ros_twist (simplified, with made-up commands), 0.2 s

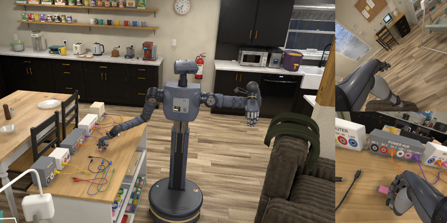R 225 -625 6, 35 -11 -93, -29 -96 0, 0, tips 18 36 106, 20 53 108, 6 44 68, -10 41 60, -21 40 55. L 410 452 472, 0 0 -100, -100 0 0, 96, tips 15 12 123, 21 -106 124, 4 -106 125, -13 -107 122, -28 -104 102. Base. Camera 1950 92 1198, -90 -10 -42, -12 99 4

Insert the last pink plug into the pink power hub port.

right_twist: {linear: {x: 0.003, y: -0.002, z: 0.059}, angular: {x: 0.00, y: 0.00, z: 0.00}}
right_gripper: {position: 0.000}
right_thumb: {thumb_x: 0.000, thumb_y: 0.000, thumb_z: 0.000}
right_index: {index_x: 0.000, index_y: 0.000, index_z: 0.000}
right_middle: {middle_x: 0.000, middle_y: 0.000, middle_z: 0.000}
right_ring: {ring_x: 0.000, ring_y: 0.000, ring_z: 0.000}
right_little: {little_x: 0.000, little_y: 0.000, little_z: 0.000}
left_twist: {linear: {x: 0.000, y: 0.000, z: 0.000}, angular: {x: 0.00, y: 0.00, z: 0.00}}
left_gripper: {position: 0.096}
left_thumb: {thumb_x: 0.000, thumb_y: 0.000, thumb_z: 0.000}
left_index: {index_x: 0.000, index_y: 0.000, index_z: 0.000}
left_middle: {middle_x: 0.000, middle_y: 0.000, middle_z: 0.000}
left_ring: {ring_x: 0.000, ring_y: 0.000, ring_z: 0.000}
left_little: {little_x: 0.000, little_y: 0.000, little_z: 0.000}
cmd_vel: {linear: {x: 0.000, y: 0.000}, angular: {z: 0.00}}
